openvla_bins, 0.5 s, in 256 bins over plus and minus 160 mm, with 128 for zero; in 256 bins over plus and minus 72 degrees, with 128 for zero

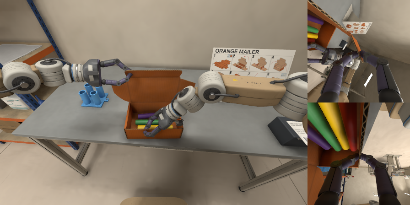R -32 118 524, -64 54 54, 0 71 -71, 0, tips 0 -5 145, 0 8 146. L -94 -109 461, 94 -7 32, 0 -98 -21, 0, tips 0 9 146, 0 -5 145. Base. Head 0 45. Camera 1305, 0 -71 -71

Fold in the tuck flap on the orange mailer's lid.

128 128 128 128 128 128 0 128 128 128 128 128 128 128 140 133 163 124 126 0 128 128 128 128 128 129 128 128 128 128 128
